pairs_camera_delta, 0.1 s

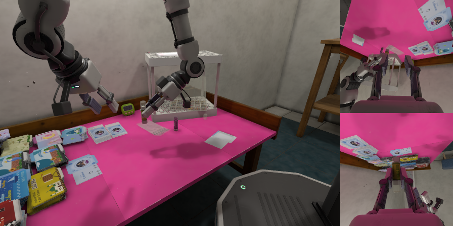R -82 -6 634, -72 69 6, 31 40 -86, 17. L -174 -16 490, 22 56 80, -97 8 22, 40. Camera 419, -1 -91 -42

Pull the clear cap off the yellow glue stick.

R: position x=-19 y=+12 z=-31 rotation rx=-0.4 ry=-9.0 rz=-4.3 grip=-17 | L: position x=+4 y=+0 z=-1 rotation rx=+3.9 ry=+8.0 rz=+5.2 grip=-1
